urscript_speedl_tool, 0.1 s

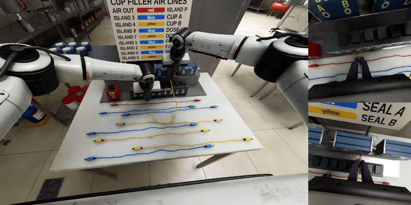R 100 391 543, -3 94 34, 100 0 10, 13. L -41 478 434, -3 94 34, 99 0 10, 13. Base. Head -5 50. Camera 1368, 0 77 64, 100 0 0

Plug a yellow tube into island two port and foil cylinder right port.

speedl(in_tool([0.046, -0.001, 0.017, 0.00, 0.00, 0.00]), a=5) # right
rq_move(255) # right
speedl(in_tool([0.048, -0.002, 0.017, 0.00, 0.00, 0.00]), a=5) # left
rq_move(255) # left
set_base([0.000, 0.000, 0.00])
set_head([0.00, 0.00])
